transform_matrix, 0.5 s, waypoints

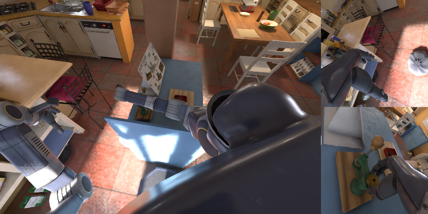R 565 -216 991, 1 0 -100, 12 -99 0, 28, tips 14 25 124, 24 68 125, 6 68 124, -10 43 56, -22 42 51. L 547 191 1208, 0 0 -100, -100 0 0, 96, tips 15 12 123, 21 -106 124, 4 -106 125, -13 -107 122, -28 -104 102. Base. Head -36 56. Camera 95 -40 1662, 46 -33 -83, -58 -81 0
right matrix: 0.993 0.118 0.005 0.565 0.118 -0.993 -0.002 -0.216 0.005 0.003 -1.000 0.991; gripper: 0.028; thumb: 0.014 0.025 0.124; index: 0.024 0.068 0.125; middle: 0.006 0.068 0.124; ring: -0.010 0.043 0.056; little: -0.022 0.042 0.051
left matrix: 0.000 -1.000 -0.003 0.547 -1.000 0.000 0.000 0.191 0.000 0.003 -1.000 1.208; gripper: 0.096; thumb: 0.015 0.012 0.123; index: 0.021 -0.106 0.124; middle: 0.004 -0.106 0.125; ring: -0.013 -0.107 0.122; little: -0.028 -0.104 0.102
base: 0.000 0.000 0.000
head: -0.620 0.971

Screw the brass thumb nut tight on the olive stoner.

right matrix: 0.994 0.110 0.004 0.564 0.110 -0.994 -0.002 -0.217 0.004 0.003 -1.000 0.992; gripper: 0.014; thumb: 0.018 0.045 0.119; index: 0.023 0.060 0.123; middle: 0.006 0.063 0.123; little: -0.021 0.042 0.051
left matrix: 0.000 -1.000 -0.001 0.545 -1.000 0.000 0.000 0.190 0.000 0.001 -1.000 1.209
head: -0.618 0.970
